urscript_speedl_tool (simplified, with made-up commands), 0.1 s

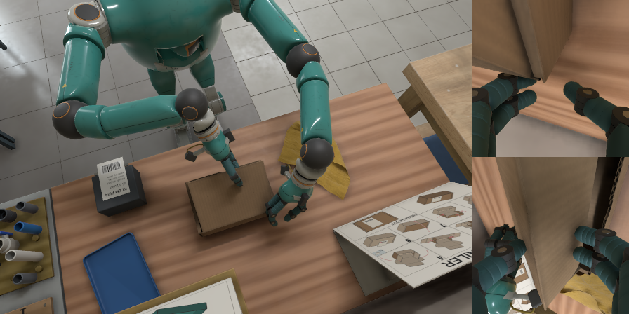R 6 728 231, 41 81 -42, -26 55 80, 47, tips 0 -33 145, 12 32 147, -12 31 146. L 134 791 124, -24 84 -48, 93 34 13, 26, tips 0 22 146, 12 -20 146, -12 -21 147. Base. Camera 1646, 1 93 36, 100 -1 0

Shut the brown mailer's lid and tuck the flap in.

right: speedl(in_tool([0.003, 0.028, 0.017, 0.20, -0.01, -0.05]), a=5)
right: rq_move(163)
right: set_thumb([0.000, 0.000, 0.000])
right: set_index([0.000, -0.015, -0.002])
right: set_middle([0.000, 0.000, 0.000])
left: speedl(in_tool([0.000, 0.000, 0.000, 0.00, 0.00, 0.00]), a=5)
left: rq_move(203)
left: set_thumb([0.000, 0.000, 0.000])
left: set_index([0.000, 0.000, 0.000])
left: set_middle([0.000, 0.000, 0.000])
set_base([0.000, 0.000, 0.00])
